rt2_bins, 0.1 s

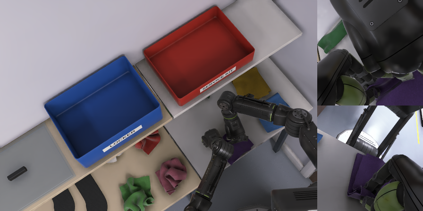R 476 -153 27, 10 -2 -99, -98 20 -10, 0, tips 16 31 123, 21 46 124, 5 47 126, -13 48 122, -27 49 110. L 492 -53 23, -7 2 -100, -98 19 7, 0, tips 17 -35 124, 22 -49 125, 5 -45 124, -12 -47 121, -27 -48 109. Base. Camera 51 321 1932, 36 -13 -92, -55 -83 -10

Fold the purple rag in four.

0 134 127 128 128 130 128 255 128 128 128 128 128 128 128 128 128 128 128 128 128 128 128 134 128 128 129 133 129 255 128 128 128 128 128 128 128 128 128 128 128 128 128 128 128 128 128 128
